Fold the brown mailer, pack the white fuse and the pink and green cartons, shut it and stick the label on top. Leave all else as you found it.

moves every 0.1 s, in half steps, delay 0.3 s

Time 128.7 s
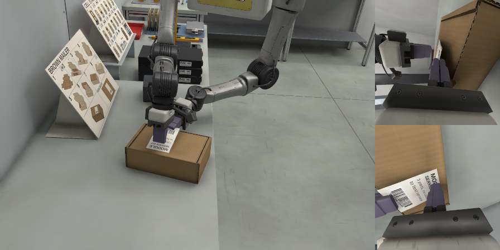C532 R489664483493598481471479407000e488630573 L495665505452517414505598516000e587648588

R500512500 L500500500500500500513
L500498500
hold
L500496500
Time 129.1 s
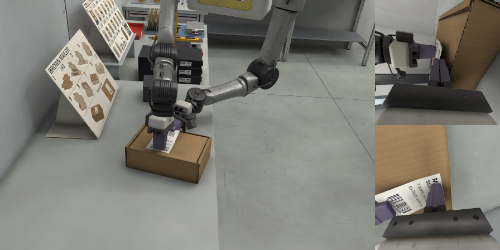C532 R489669483494598480470479407000e488630574 L495666505452517414505598517000e586648588

hold
L500496500
L502496507
L510496534
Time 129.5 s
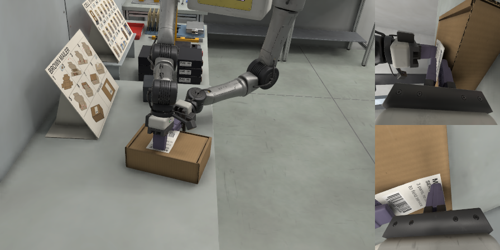C532 R489669483494598480471479407000e488630574 L495666505452517414505598516013e586648588

R499506501 L525496564500500500540
R500492506 L549484579500500500540
R503480514 L568466580500500500540
R512482536 L574458576500500500540
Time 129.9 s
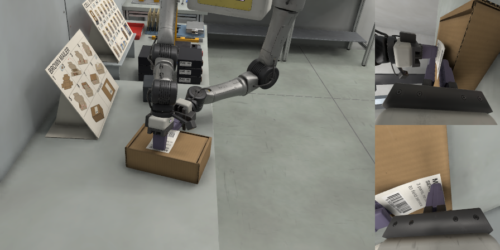C532 R489669483494598480471479407000e488630574 L496665509451517414505598517013e590648593

R519496556 L570460569500500500540
R514512546 L555468555500500500540
R503522520 L536478537499500501540
R499520499 L516488515499498501540
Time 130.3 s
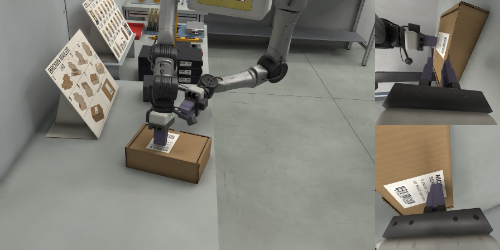C532 R490666488494598480471479407000e488634580 L510658525451518414506598517030e605647608

R498512496 L504494501499498501540
R501508499 L500500500500500500532
R500506500
R502492504
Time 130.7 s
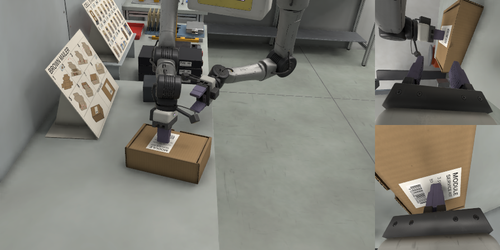C532 R491670492494598480471479407000e489636582 L517654532452517414505598517066e610645613

R505480513
R512480536
R519494556
R514514546e513522542
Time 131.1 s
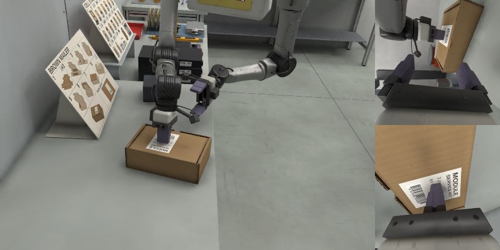C532 R492668493494598480470479407000e489636583 L517655532452517414505598517094e610645613

R505524518
R500520500
R498512496
hold
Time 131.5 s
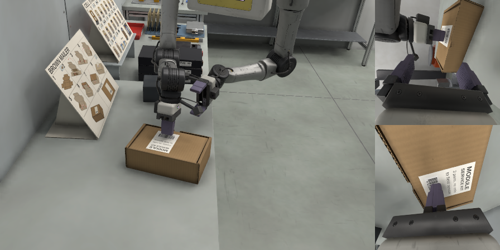C532 R494669502494598480470479407000e491640590 L517655533452518414505598517094e610645613

R497500500500500500540 L500500500
R490454502500500500540
R478402506500500500540
R450386516500500500540
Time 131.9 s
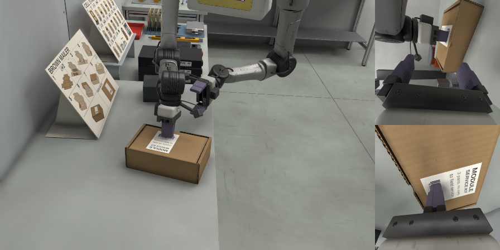C532 R494670501494598480470479407000e491640591 L517655532452517414505598517094e610645613

R427404525500500500540
R429436526500500500540
R445460520500500500540e473496499
R472482509501500501540
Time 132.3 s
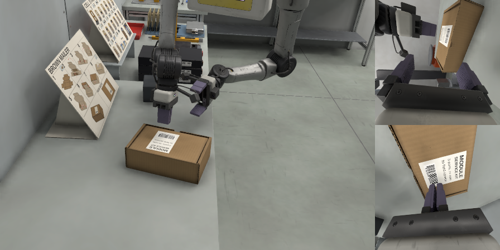C532 R487652504494598480470479407012e484639588 L517654532452517414505598517094e610645613

R490492502501500501540
R499500499500500500540
R500500500500500500540
R501500501500500500533
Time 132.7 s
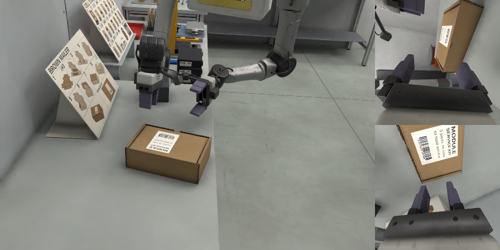C532 R478645507494598480471479407048e480638588 L517654532452517414505598517094e610645613

hold
L501500499
L503500500
L503500500
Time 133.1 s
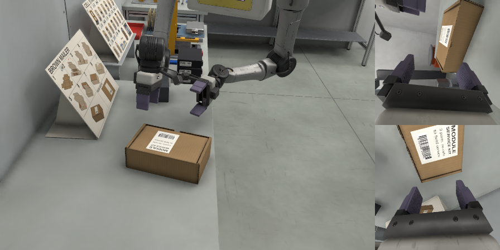C532 R478645507494598480471479407084e480638588 L517654532452517414505598517094e610645613

hold
hold
hold
hold
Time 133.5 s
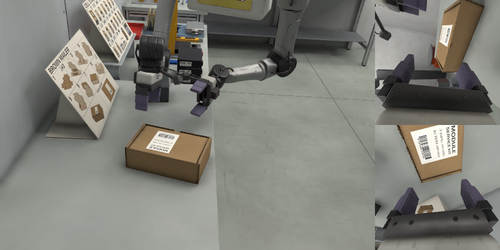C532 R478645507494598480471479407094e481638588 L517654532452517414505598517094e610645613

hold
hold
hold
hold
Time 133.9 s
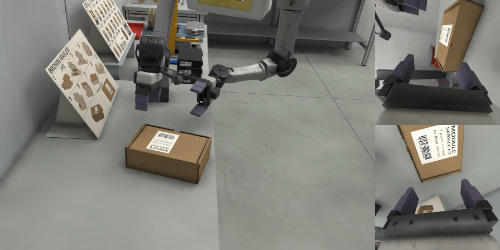C532 R478645507494598480471479407094e481638588 L517654532452517414505598517094e610645613

hold
hold
hold
hold
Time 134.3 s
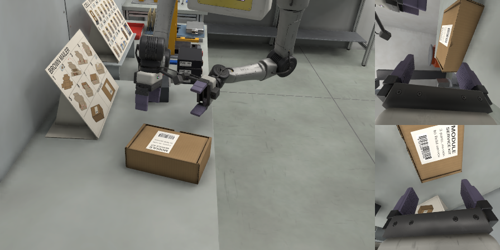C532 R478645507494598480471479407094e481638588 L517654532452517414505598517094e610645613

done
